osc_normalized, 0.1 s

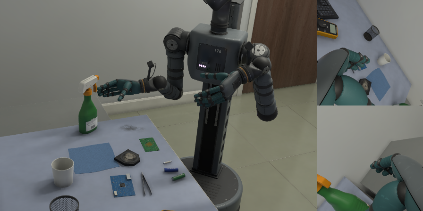R 406 -332 233, 94 -29 -19, -29 -96 0, 96, tips 15 -12 123, 21 106 124, 4 106 125, -13 107 122, -28 104 102. L 516 74 418, 10 -96 -27, -95 -17 27, 96, tips 15 12 123, 21 -106 124, 4 -106 125, -13 -107 122, -28 -104 102. Camera 1826 418 1078, -82 -31 -48, -38 92 6

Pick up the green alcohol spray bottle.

[0.005, 0.012, -0.001, 0.000, 0.000, 0.000, -1.00, 0.000, 0.000, 0.000, 0.000, 0.000, 0.000, 0.000, 0.000, 0.000, 0.000, 0.000, 0.000, 0.000, 0.000, 0.000, 0.000, 0.000, 0.000, 0.000, 0.000, 0.000, -1.00, 0.000, 0.000, 0.000, 0.000, 0.000, 0.000, 0.000, 0.000, 0.000, 0.000, 0.000, 0.000, 0.000, 0.000, 0.000]
